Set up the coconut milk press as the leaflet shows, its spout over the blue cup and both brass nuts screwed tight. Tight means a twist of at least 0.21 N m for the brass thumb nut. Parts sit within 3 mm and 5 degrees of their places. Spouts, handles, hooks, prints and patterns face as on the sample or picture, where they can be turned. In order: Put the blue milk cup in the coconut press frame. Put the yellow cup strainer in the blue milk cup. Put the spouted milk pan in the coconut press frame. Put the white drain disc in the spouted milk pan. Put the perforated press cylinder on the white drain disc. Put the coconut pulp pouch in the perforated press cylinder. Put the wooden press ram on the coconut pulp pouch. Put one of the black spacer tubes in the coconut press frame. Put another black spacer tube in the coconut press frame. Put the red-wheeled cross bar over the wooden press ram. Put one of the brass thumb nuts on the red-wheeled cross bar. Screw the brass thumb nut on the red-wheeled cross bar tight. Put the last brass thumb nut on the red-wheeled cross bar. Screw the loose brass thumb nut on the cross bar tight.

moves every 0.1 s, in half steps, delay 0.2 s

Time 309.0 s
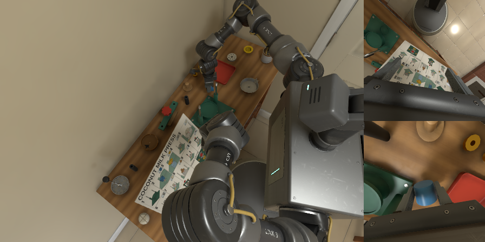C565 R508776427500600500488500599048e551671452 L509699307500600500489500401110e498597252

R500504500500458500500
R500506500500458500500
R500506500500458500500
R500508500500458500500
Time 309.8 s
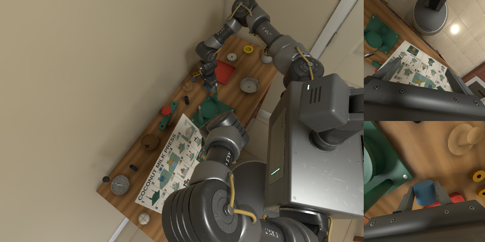C565 R508779427500600500435500576048e550673452 L509699307500600500489500401110e498596253

R500514500500468500500
R500512500500478500500
R501512497500486500500
hold
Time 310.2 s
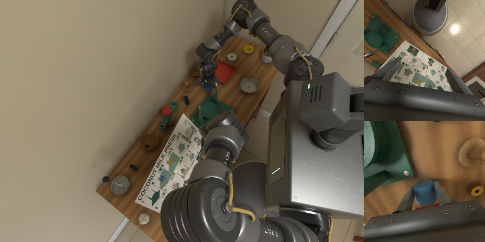C565 R508782427500600500419500558048e550675451 L509699307500600500489500401110e498596253

hold
hold
R498500501500500500514
hold
hold
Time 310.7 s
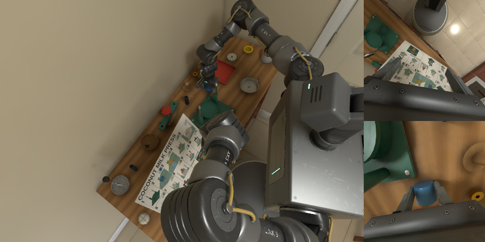C565 R508783427500600500416500555048e549675451 L509699307500600500489500401110e498596253

hold
R502500499496500501500
R502500499491500505500
R503500501483500512500
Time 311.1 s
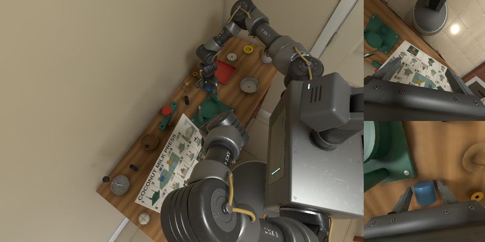C565 R508783427500600500416500554062e550675451 L509699307500600500489500401110e498596253

R503500503474500517500
R505502503469500521500
R503500503465500522500
R503500503466500524500
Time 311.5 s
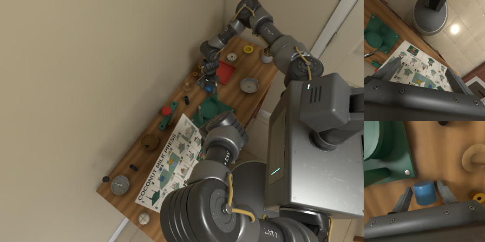C565 R509783427492599487416500554062e561676455 L509699307500600500489500401110e498596253

R501498504466500524500
R503500503464500524500
R503498503464500524500
R504500505465500522500
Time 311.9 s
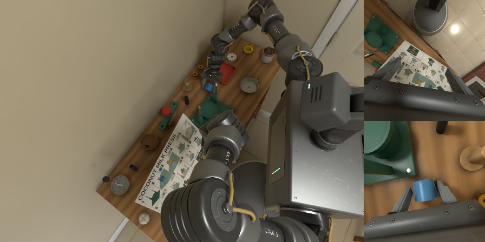C565 R509783428477591465416500554062e572678457 L509699307500600500489500401110e498596253

R504500505465500522500
R503500503467500521500
R503498503471500520500
R503498501476500516500
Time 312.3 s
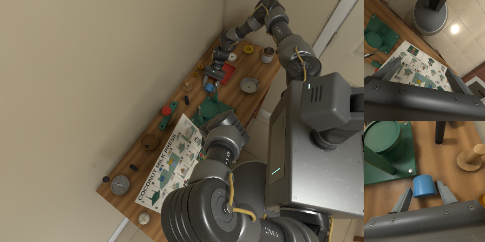C565 R510783429465575444416501554062e577682457 L509699307500600500489500401110e498596253

R503498501485500511500
R502500499491500505500
hold
hold
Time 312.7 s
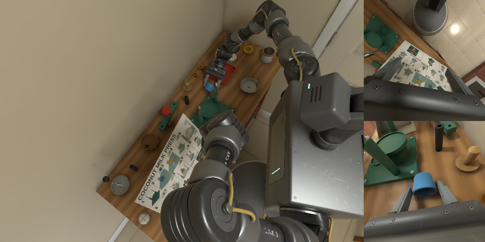C565 R510783429458563434416500554062e578686456 L509699307500600500489500401110e498596253

hold
R500498500500502500488
hold
hold
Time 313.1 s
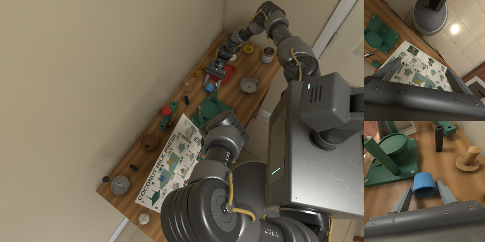C565 R510783429458562434416500554062e578686456 L509699307500600500489500401110e498596253

hold
R500500500500500500497
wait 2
R497486499504502499500
R493470498507508496500
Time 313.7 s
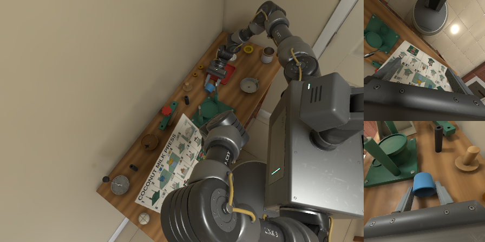C565 R510783429457562434416500555052e578686456 L509699307500600500489500401110e498596253

R477450495512516492500
R465438488517524486500
R455434483522528482500
R450436482521530481500
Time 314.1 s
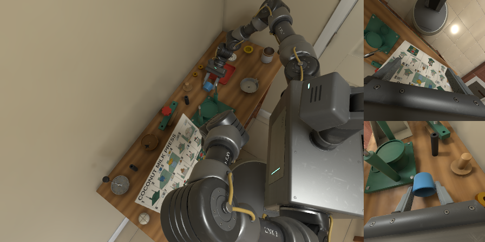C565 R506775428455569443422501563052e583679458 L509699307500600500489500401110e498596253

R451436478520530479500
R456438474519530479500e473472502
R464434466518530477500
R474434458517530475500
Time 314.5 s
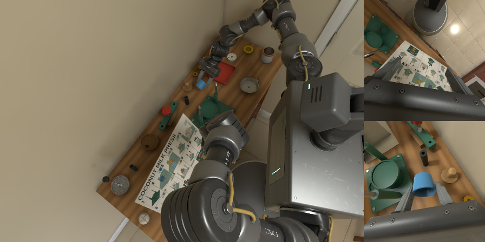C565 R497762424456582463437501577052e582674458 L509699307500600500489500401110e498596253

R485432452517528475500
R492434448515528474500
R500436448512530473500
R507440443512530473500
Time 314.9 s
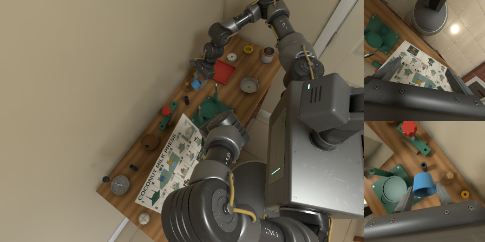C565 R494749416464591481453500588052e570668457 L509699307500600500489500401110e498597253

R518446439510530472500
R527454434510530472500e399440461
R539464433507530470500e404424451
R548474434505530469500e415416445
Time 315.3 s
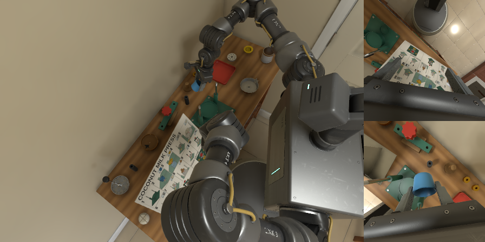C565 R496738404478597494473500596052e552658452 L509699307500600500489500401110e498596253

R557484435505532469500e422422441
R564492437503532470500e435442448
R567506441500530468500e440472452
R566518445498530469500e447498460
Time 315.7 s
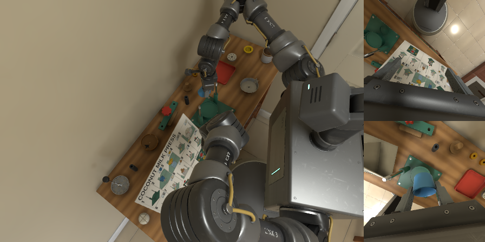C565 R506734392496600501493499600052e536643441 L509699307500600500489500401110e498596253

R561536449496530468500
R553550456496530470500
R541564464495530470500
R533572471493530471500
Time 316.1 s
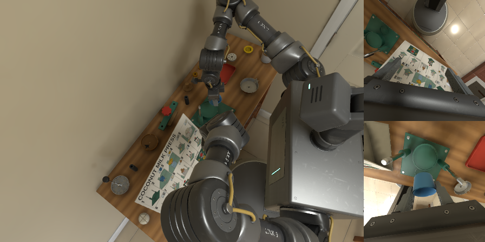C565 R518740382517599498514500599052e527646435 L509699307500600500489500401110e498596253

R524578477491530471500
R520580483491530473500
R513582489489530474500
R510580493488530475500
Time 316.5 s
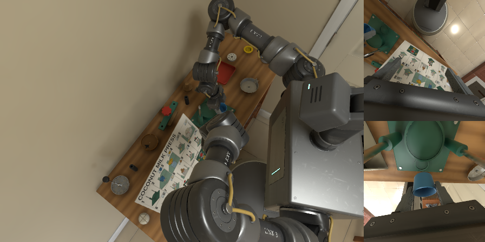C565 R524755377534593488534500594052e523660434 L509699307500600500489500401110e498596253

R507574496489528478500
R505562496490524482500
R503548497492516488500
R501530497496508493500
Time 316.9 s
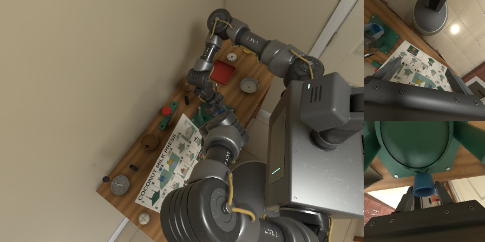C565 R525770376545585473551500586052e524674435 L509699307500600500489500401110e498596253

R499514498
hold
R500500500
hold
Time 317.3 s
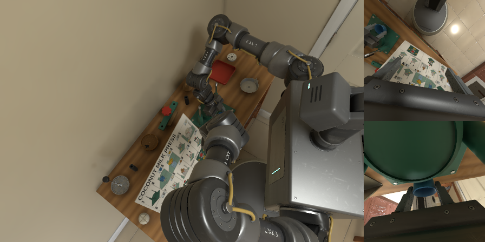C565 R525774376547583470554500584052e524678435 L509699307500600500489500401110e498596253

hold
R498502501
R495504504
R493508504
R495508504
